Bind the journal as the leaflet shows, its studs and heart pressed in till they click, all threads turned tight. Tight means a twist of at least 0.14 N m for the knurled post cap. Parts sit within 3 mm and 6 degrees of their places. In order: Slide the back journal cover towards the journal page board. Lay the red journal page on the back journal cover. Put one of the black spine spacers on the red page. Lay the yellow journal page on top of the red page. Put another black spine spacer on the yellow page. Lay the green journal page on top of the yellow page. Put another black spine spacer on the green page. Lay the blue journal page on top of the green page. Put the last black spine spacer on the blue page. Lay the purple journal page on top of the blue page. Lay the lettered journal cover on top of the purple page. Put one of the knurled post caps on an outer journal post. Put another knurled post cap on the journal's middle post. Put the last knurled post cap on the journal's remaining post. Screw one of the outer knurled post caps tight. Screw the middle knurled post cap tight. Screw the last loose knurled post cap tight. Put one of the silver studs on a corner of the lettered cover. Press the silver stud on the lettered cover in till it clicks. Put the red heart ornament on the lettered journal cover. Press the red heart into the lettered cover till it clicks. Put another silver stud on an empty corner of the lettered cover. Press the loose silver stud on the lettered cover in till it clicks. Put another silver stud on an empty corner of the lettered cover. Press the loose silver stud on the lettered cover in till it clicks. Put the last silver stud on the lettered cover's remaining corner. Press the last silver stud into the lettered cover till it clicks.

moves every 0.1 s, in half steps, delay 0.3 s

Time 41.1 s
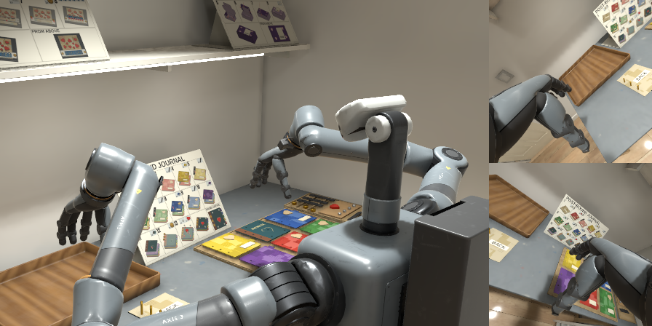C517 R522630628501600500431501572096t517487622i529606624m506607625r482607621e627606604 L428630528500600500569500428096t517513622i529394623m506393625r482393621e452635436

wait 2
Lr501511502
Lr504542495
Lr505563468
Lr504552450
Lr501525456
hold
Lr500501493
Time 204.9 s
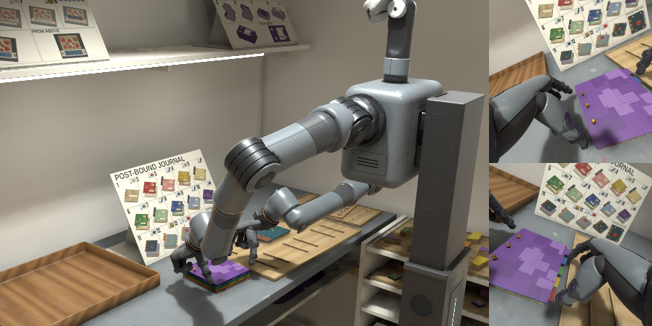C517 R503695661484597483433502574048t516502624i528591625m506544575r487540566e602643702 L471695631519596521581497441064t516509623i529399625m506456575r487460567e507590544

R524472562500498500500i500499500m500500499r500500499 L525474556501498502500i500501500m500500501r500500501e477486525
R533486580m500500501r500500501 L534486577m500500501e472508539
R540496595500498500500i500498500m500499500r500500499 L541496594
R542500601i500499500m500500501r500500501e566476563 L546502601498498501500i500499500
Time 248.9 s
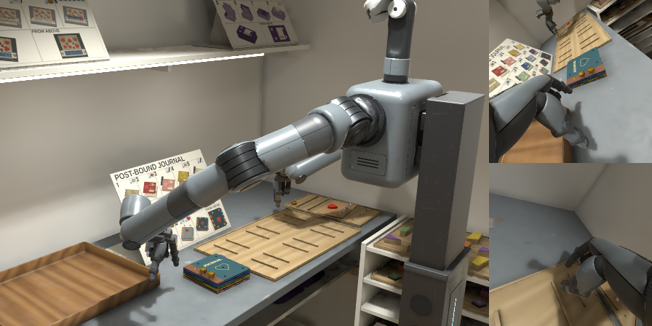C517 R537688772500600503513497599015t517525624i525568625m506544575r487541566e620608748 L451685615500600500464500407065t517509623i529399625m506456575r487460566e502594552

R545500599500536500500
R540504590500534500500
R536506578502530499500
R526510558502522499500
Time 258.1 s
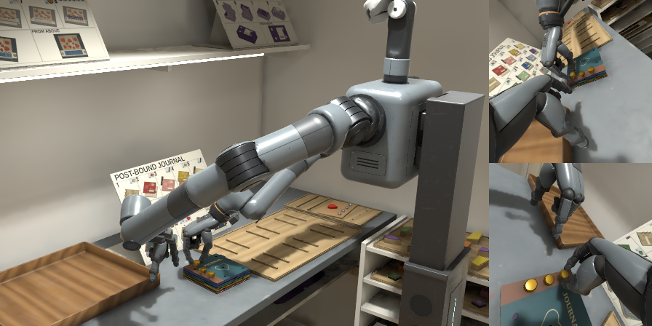C517 R469690644496600499400496496005t517530624i525559625m506544567r487542559e563613700 L451685615500600500465500406065t517509623i529399625m506456575r487460566e502594552

R498510501497500500500e493490498
R501508502e493492498
R500508500e496494498
R500506500e498496497
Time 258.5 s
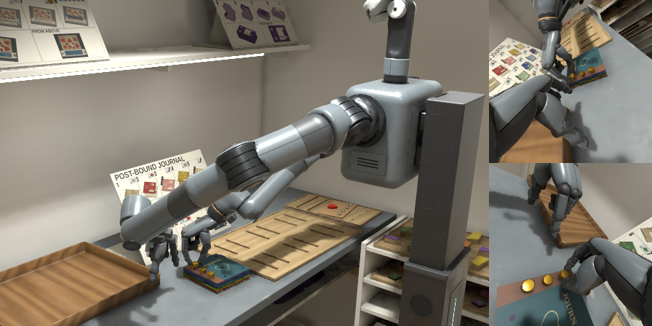C517 R468692645497600495400497496005t517530624i525559625m506544567r487542559e562612700 L451685615500600500465500406065t517509623i529399625m506456575r487460566e502593552

Rt500506499m500500501r500499501
R501502502
hold
hold
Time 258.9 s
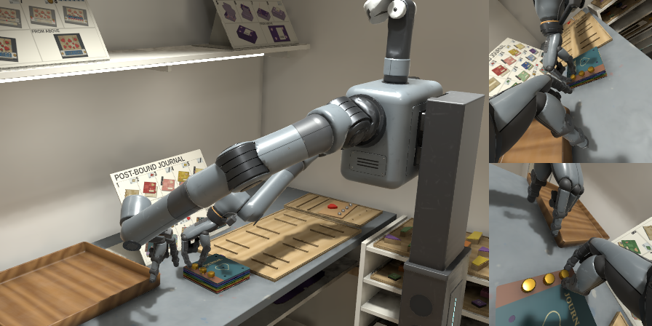C517 R468694645498600495400497496005t517529624i525559625m506544567r487542559e561611699 L451685615500600500465500406065t517509623i529399625m506456575r487460566e502593552

Rt501505499i500495499
Rt501502500i500498500
Rt500499500i500501500
Rt500498500
Rt500498500i500502500
Rt500497500i500502500
Rt500495500i500506500m500500501r500500501
Ri501506500m500500504r500499504
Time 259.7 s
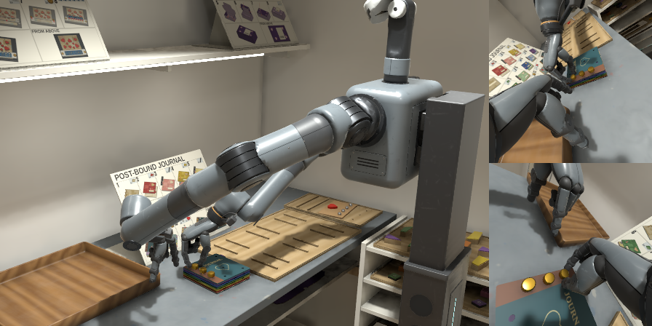C517 R468694645498600495400498496007t516529624i525561625m506544567r487541560e561612699 L451685615500600500465500406065t517509623i529399625m506456575r487460566e502594552

Rt501498500m500500505r500499505
Rm500500505r500499505
Rm500500504r500500503
Rt500501500
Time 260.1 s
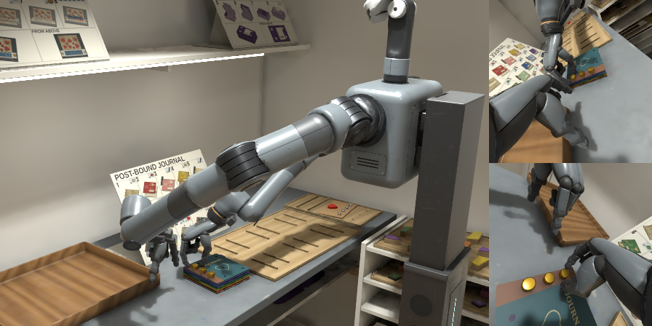C517 R468694645498600495400497496015t516524624i525567625m506544571r487540563e561612699 L451685615500600500465500406065t517509623i529399625m506456575r487460566e502593552

hold
R500496500
R500494500
R500486500
R500478500
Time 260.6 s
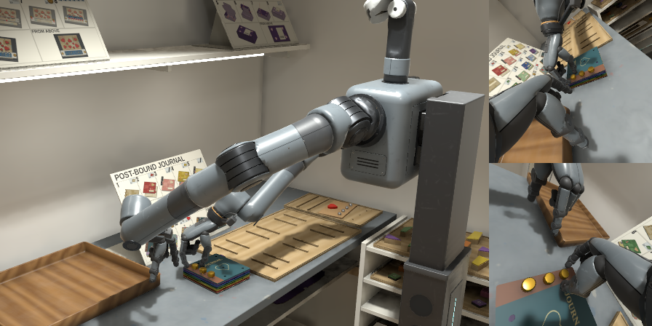C517 R468694645498600495400497496015t517524624i525568625m506544575r487540566e561612699 L451685615500600500465500406065t517509623i529399625m506456575r487460566e502593552

R501474502
R501474502
R500478500
R500486500
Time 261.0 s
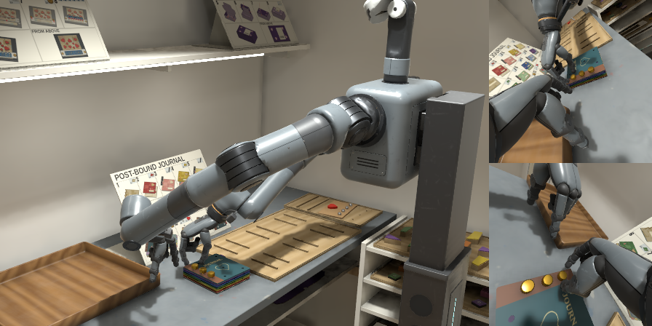C517 R468691645498600495400497496014t517525624i525568625m506544575r487540566e561610701 L451685615500600500465500406065t517509623i529399625m506456575r487460566e502593552

R500494500
R500498500
hold
hold
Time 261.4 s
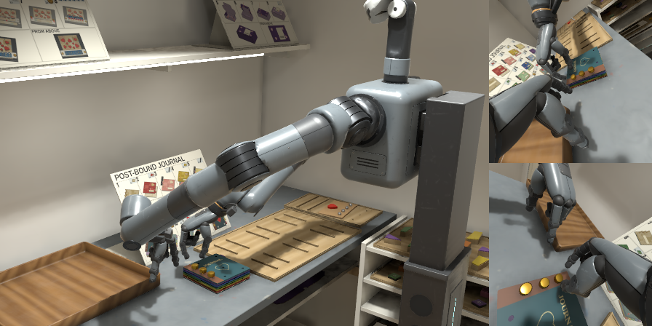C517 R468686645498600495400497496014t517525624i525568625m506544575r487540566e561608703 L451685615500600500465500406065t517509623i529399625m506456575r487460566e502593552

hold
Lt500501499i500498499m500499511
Lt500503499i500497499m500485534
Lt500504499i500495499m500463546
Lm500442536
Lm500456516
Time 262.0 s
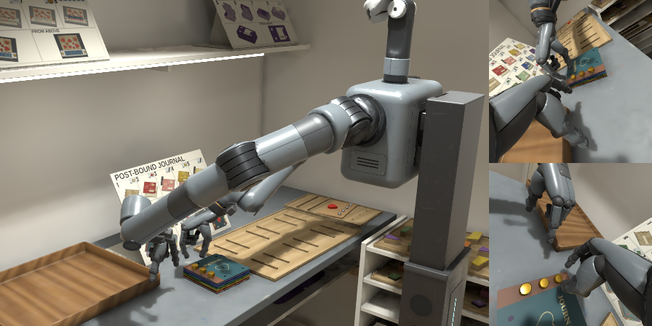C517 R468686645498600495400498496014t517525624i525568625m506544575r487540566e561608703 L451685615500600500465500406067t517509623i529397625m506455589r487460566e502593552

Lm500473502
Lm500488499
hold
R501500502498502501500t500497500i500504500 Lt500495502i499505501m500508500
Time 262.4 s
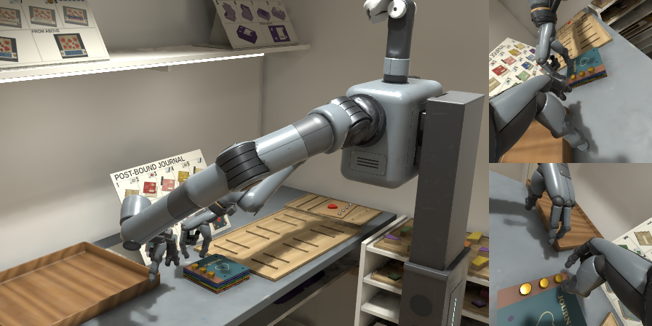C517 R468686645498600495400498496014t517525624i525568625m506544575r487540566e561608703 L451685615500600500465500406096t517513622i529395624m506400625r487460566e502593552

R504500502497504500500t500491500i501509500 Lt500490502i499511501m500512500
R511498504496510501500t500486500i501514500 Lt500489501i499510500m500512500
R515498506490516503500t500483499i501517499 Lt500489500i499507499m500511500
R522500509486524505500t500482499i502518499 Li499507499m500512500
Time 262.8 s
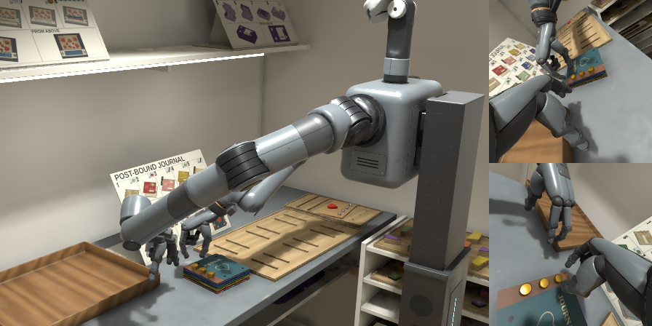C517 R469687645498600494400497497019t517522624i526571625m506544575r487540566e561609704 L451685615500600500465500406090t517509623i528402626m506402625r487460566e502593552

R527502512485530504500t500486500i501513500e527526525 Lt500496499i499511500m500512500
R530500513482532503500t500492500e531526524 Lt500496499i499511500m500512500
R530500513481532504500e534532522 Lt500491500i499511500m500511500
R531502511482532506500e536534518 Lt500489500i499510500m500505500
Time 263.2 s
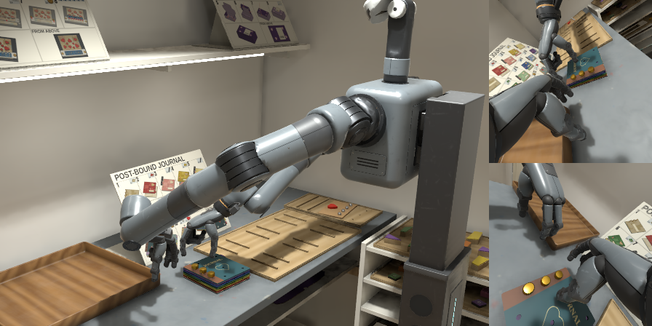C517 R472686646494599487401495512046t517504624i528590625m506544575r487540566e564612707 L451685615500600500465500406068t517497624i527411625m506414624r487460566e502593552

R531502511484534505500 Lt500490500i500505500m500504500
R530500513482534503500 L504498505500502500500t500490500i500504500
R530502513481534504500 L508500511500506500500t500499500i500503500m500503500
R531502511482532506500 L518500527500510500500t500496499i500505499m500504499r500500498
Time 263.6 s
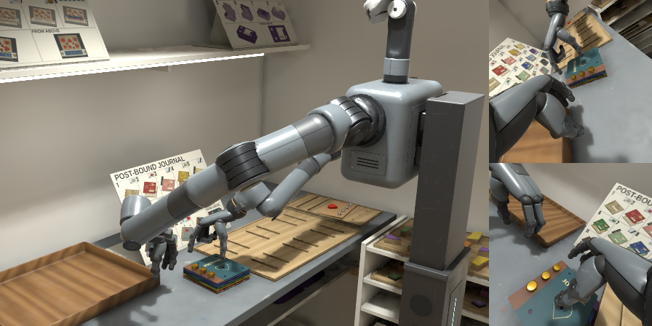C517 R479686649484596475408495539054t517499624i528594625m506544575r487540566e574620713 L451685615500600500465500406045t517487624i526426625m506426625r487460566e502594552

R531500511482532506500 L529498545502516499500t500497500i500500499m500499500r500500501
R528504511484530505500e534526499 L543498563503524498500t500496500i500500499m500501500r500500501
R526508508485528504500e528522497 L554500577503532498500t500493499i500501500m500501500r500500499
R520512507488522501500 L555502579503532498500t500499500i500499501m500499501r500500501
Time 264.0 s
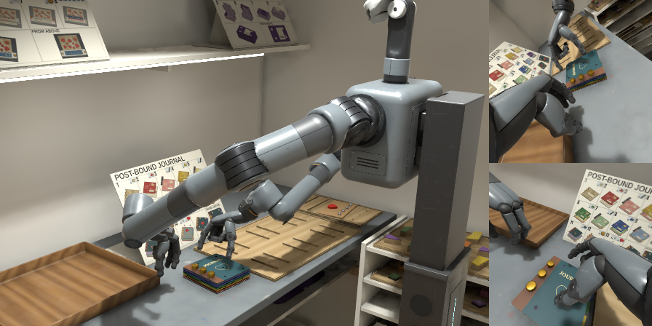C517 R485686651474591467421499561054t517499624i528594625m506544575r487540566e583628714 L455684621500600501458501409036t517482624i526430624m506429624r487460565e501594554

R515514506491516502500 L551504574503528498500m500498500r500500501
R508514504494510502500 L540508560503524498500r500500501
R503512500 L529512541502516499500
R502506499 L515512524502510499500
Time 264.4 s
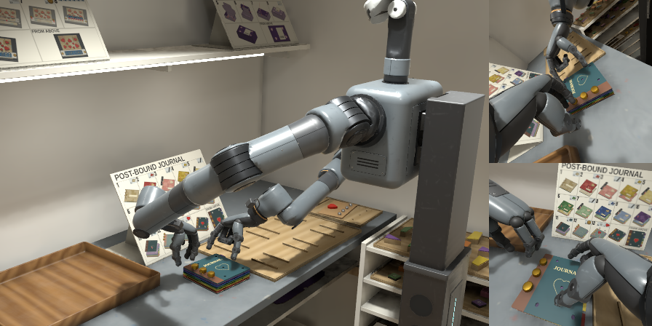C517 R489688653466587464431503573054t517499624i528594625m506544575r487540566e587631713 L465685635502600503440503420033t517478623i526428625m506428625r487460566e499596559

L507510510
L502506503
R500500500
hold
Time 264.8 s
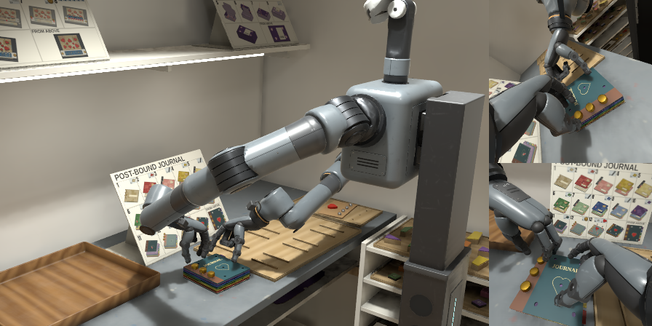C517 R490690653465586464434504575054t517499624i528594625m506544575r487540566e589633712 L470687643503600504432505427035t517479624i526428625m506427624r487460567e497600566

hold
R500504500
R502510499
R503518498
R503524498
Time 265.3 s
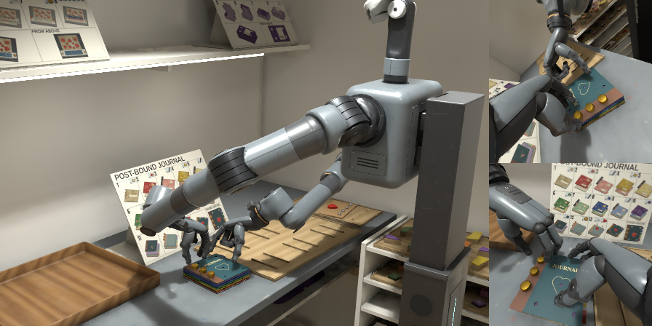C517 R490690653465586464434504575054t517499624i528594625m506544575r487540566e589633712 L470687644503600504432505427035t517479624i526428625m506427624r487460567e497600566

R502524499
R502520499
R500516500
R501514502
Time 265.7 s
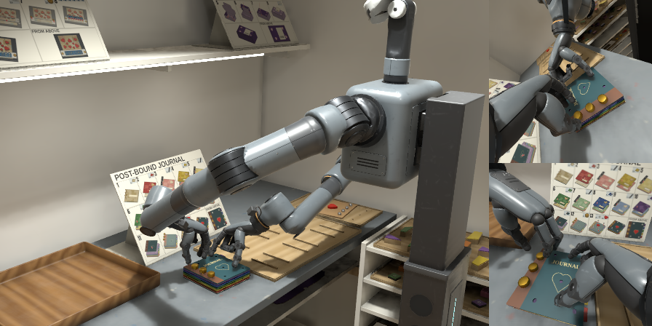C517 R491695653465586464434504575054t517499624i528594625m506544575r487540566e590634710 L470687643503600504432505427035t517479624i526428625m506427624r487460567e497600566

R501516502502500499500
R500516500e495498496 L499502498500498500500t500497500i500502500m500502500
L497504500500488500500t500496499i500503499m500501500
Rt497501500 L497504500500474500500t500489498i500506499m500504499r500500498
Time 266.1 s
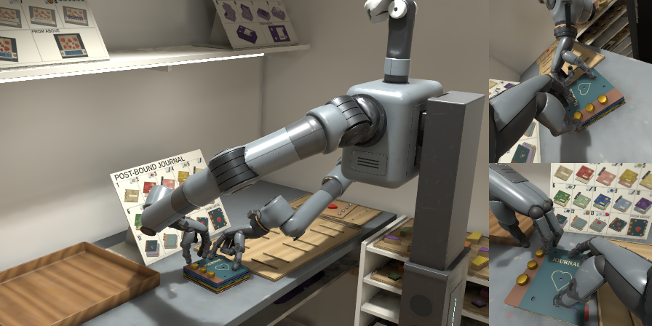C517 R491696653465586463433504574055t519497624i528595625m506544575r487540566e590635710 L471687644503600504432505427035t517479624i526428625m506427624r487460567e497600566

L499506498500454500500t500499500i500501500m500500501r500500499
R502516499t497502500 L499506498500434500500t500495499i500503499m500503499r500500499
Rt496502500i500499499 L499510498500428500500t500504501i500498501m500500501r500500501
L499512498502432499500m500501500
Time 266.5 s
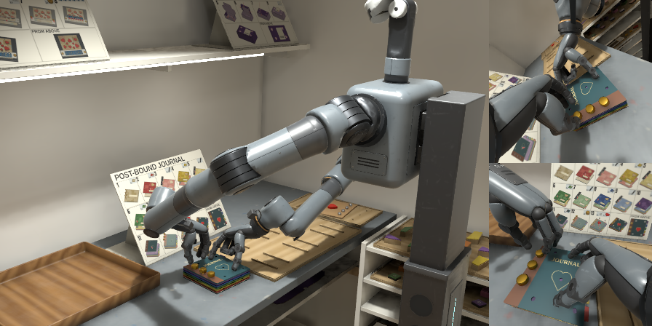C517 R491696653465586463433504574055t518497624i528595625m506544575r487540566e589634710 L471688644502600504448504415025t517472623i525432624m506430624r487460566e499599561

L498518501502452499500i500498501
Rt495502500 L498522501500472500500
Ri500498501 L500526500
L499526498t500497500i500504500m500503500
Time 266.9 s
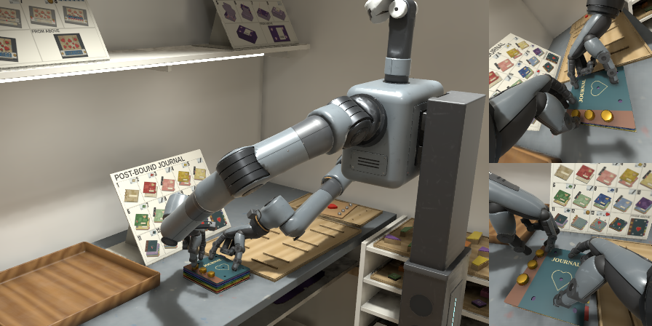C517 R491696653465586463433505574055t518498624i528595624m506544575r487540566e589634710 L471690643501600505492505400029t517475623i526430625m506430625r487460566e502597553

Rt495503500 L497520500t500496499i500503499m500502499
Ri500497501 L497512500t501488497i499507498m500505498r500500498
L498514497t501482495i499510497m500508497r500500497
Rt494502500 Lt502479494i499511497m500508497
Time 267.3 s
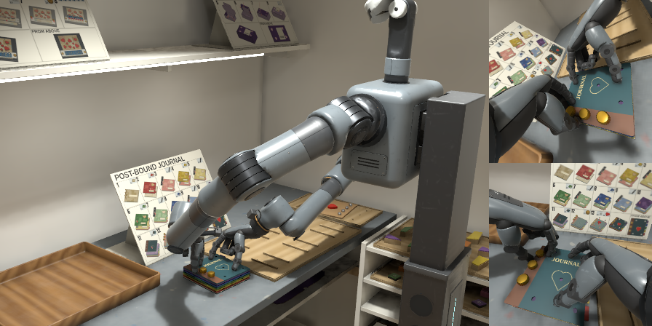C517 R491696653465586463433505574055t518498624i528595625m506544575r487540566e589634710 L471694644501600505497505400026t517474624i525432625m506432625r487460566e503599554

Lt503480494i499509498m500506498r500500497
Rt494502500 Lt503485495i500505499m500503499r500500497
L500510500500508500500t504487496
Rt494502500 L499502498500548500500t505476490i499510497m500507497r500500497
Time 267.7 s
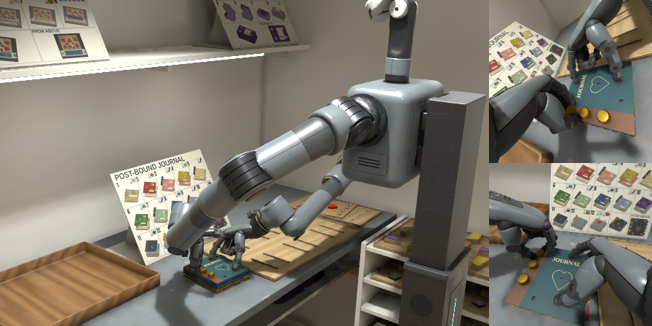C517 R491696652465586463433505574054t518498624i528594625m506544575r487540566e589634710 L471695643500600505497505400014t515468622i525438623m506438622r487460563e503600554

L497496500499594498500t506470486i499514495m500511495
R500518503 L496496501499616498500i499515495r500499497
L497494502499618498500t503478491i499512496m500511496
Rt494503500 L498494504499620498500t501493498i500504499m500504499r500500501
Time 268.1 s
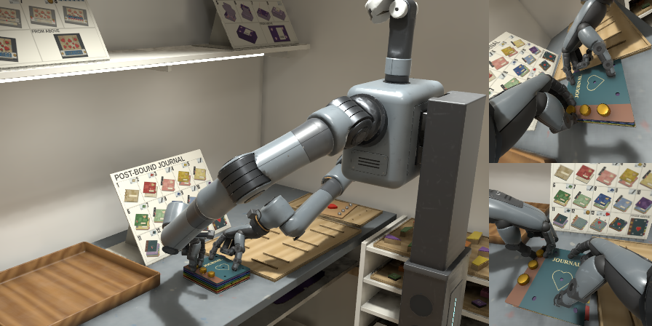C517 R490696652465586463433505574054t517498624i528594625m506544575r487540566e589634710 L470695643502600505462505408010t516465621i525438623m506438622r487460560e501603560

Ri500499500 L498492504499604498500t500501500i500498500m500499500
L500492503499520498500t500501500i500497500m500498500
Rt495504500 L502492499500434500500t500501499i500497500m500497499
Rt495505500i500500499 L502496493498390501500i500498500m500498500
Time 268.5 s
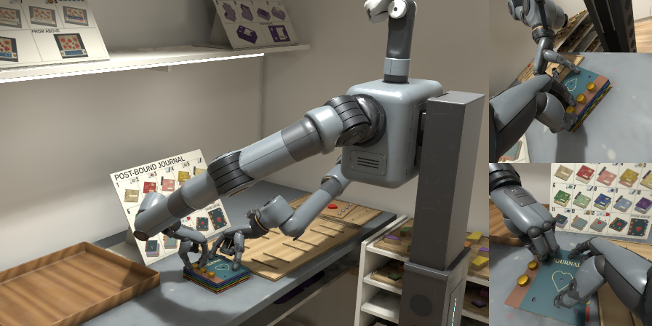C517 R490696652465586463433505574055t517497624i528593625m506544575r487540566e589634710 L470695643505600502406505466012t516467622i525438623m506438623r487459559e495606583

L502498496498380501500i500499500
L500502503501378502500i500501500m500501500
Rt495504500i500500501 L498504504501386502500t501503502i500498501m500496502r500500507
Ri500500501 L500502503503414500500t501506502i500500501
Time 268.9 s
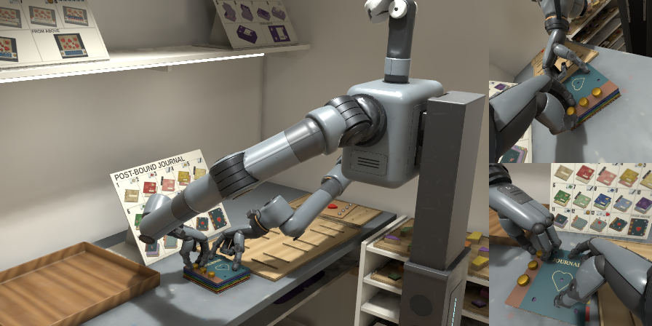C517 R490696652465586463433505574054t517498624i528593624m506544575r487540566e589634710 L471694643503600503446504416017t516468621i525435623m506435622r487459560e499604564

Ri500501501 L500500500503444500500t501505502i500501501
L498502501501460502500i500503501
Ri500501500 L497502502500464500500i500504500
R501518504 L497502502500466500500t501493499i500502499m500503499
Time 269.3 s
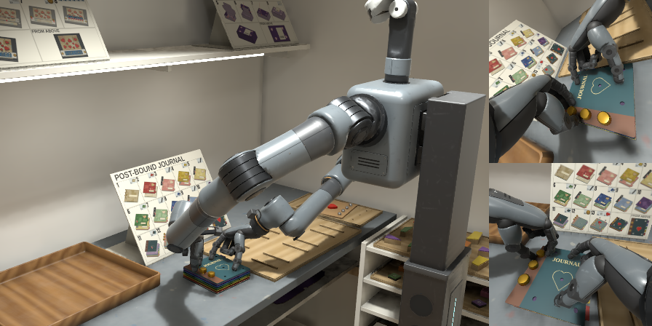C517 R491696652465586463433505574054t517498624i528593625m506544575r487540566e589634710 L471694643500600505507505400023t517473623i525435624m506431624r487459566e503598553

L498504504500466500500t502478494i499509497m500510497r500500497
L498504501500474500500t504466487i499515495m500516494
L498502501500498500500t505468485i499516494m500515494r500500497
L496500501500522500500t506469485i499518493m500512495r500500497
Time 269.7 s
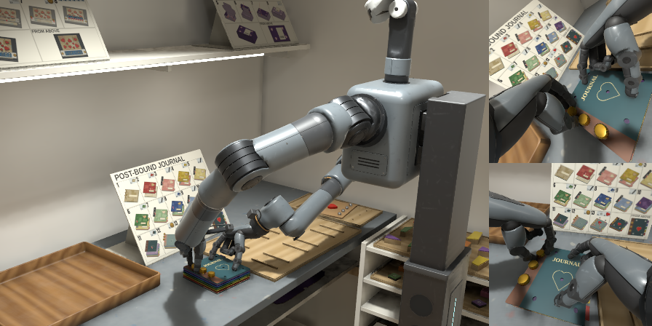C517 R491696652465586463433505574054t517498624i528594625m506544575r487540566e589634710 L471694644499600505530505405020t517471623i525437624m506432624r487459567e501593553

Ri500501500 L494500499500532500500t506470486i499517493r500500497
Ri500501499 L496500501500534500500t505473488i499516494m500511496r500500497
L496500501502534499500t504476490i499513495m500510496r500500497
Ri500501499 L496500501502534499500t503479492i499511496m500508497
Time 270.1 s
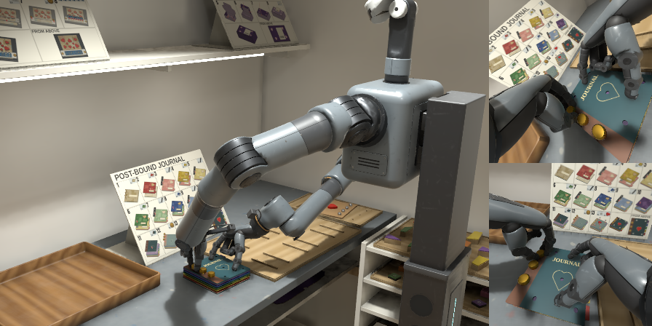C517 R491696652465586463433505574054t517498624i528594625m506544575r487540566e589634710 L471694643499600504527505404009t517464622i525439624m506438622r487459563e501592554

L496500501500540500500t502483494i499510497m500506498r500499497
Ri500501500 L496500501500570500500t502485495i499509497m500505498
L496500501502600499500t502486495r500499498
L496500501500614497500t502488496i499508497m500504498r500499499
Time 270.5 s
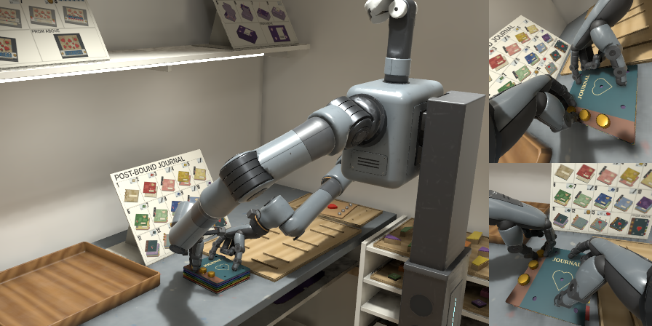C517 R491696652465586462433505574054t517498624i528594624m506544575r487540566e589634710 L471694643500600505498505400010t517465622i525439624m506438623r487459559e504600553

L496500501499620498500t501491497i500506498m500503499
Ri500501501 L497500502499620498500t500497499i500502499m500501499
L497498502499604498500t500501500i500499500m500499500r500501501
L498496501499520498500i500498500
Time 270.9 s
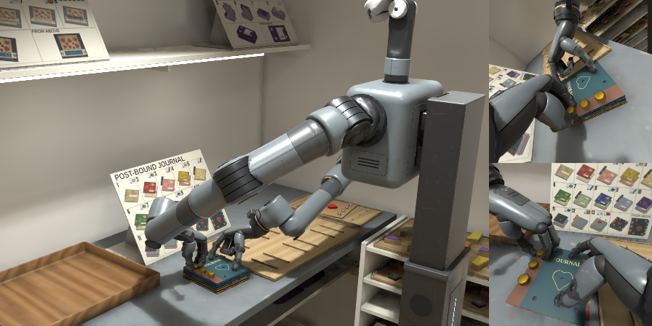C517 R490696652465586463433505574054t517498623i528594624m506544575r487540566e589634710 L470694643503600504427505432011t517466622i525439624m506438623r486458557e498606571

L502496499497432500500t500501500i500498500m500498500
Rt497504500i500501500 L502498493498390501500t500501499i500498500m500497500
Rt499507501i500496501m500500499 L502500496500382500500t500505500i500496500m500495501r500500501e532478383
Rt500511501i499491501m500500497r500500497 L501504502500382500500t500506500i500496500m500495501r500501505
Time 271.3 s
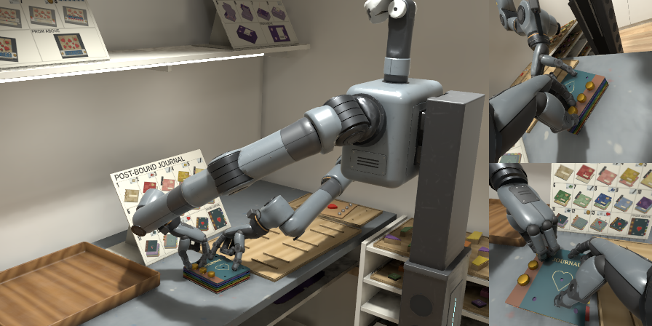C517 R490696652465586463433505574055t517498623i528595626m506544575r487540566e589634710 L470694644504600502416505447016t517469623i525437624m506436623r487459558e496606576

Rt500513501i499488501 L501506504501386502500t500500501i500502500m500500501r500501509
Rt500515501i499487501m500500497r500500497 L500504503501416502500t500497501m500503501
Rt499514501m500500497r500500497 L500502500503450500500
Rt499509501i500493500m500500497r500500497 L500504500503466500500t500496500i500503500m500504500
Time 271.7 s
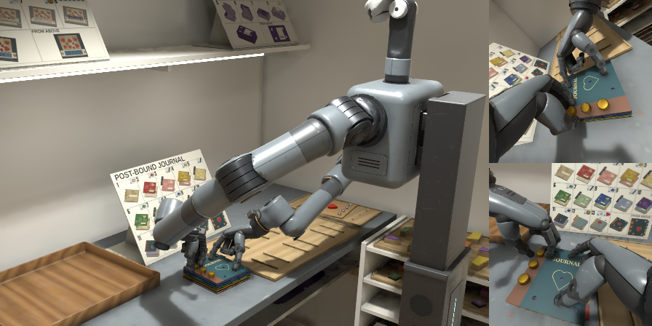C517 R491696652465586463433505574053t518499624i528594626m506544572r487540564e589634710 L471694644501600504486504401024t517473623i525433624m506431624r487460562e503601555

Rt498505501i500497500m500500497r500500497 L497504500500470500500t500499500i500499500m500501500
Rt498502500i500500499m500500497r500500497 L497504502500470500500t501492498i500503499m500504499r500500499
Rt497500500i500501500m500500497r500501498 L497504502500470500500t502483494i499508497m500508496r500500497
Rt497499500i500502500m500500499r500501500 L500504503500470500500t503475490i499512496m500511495
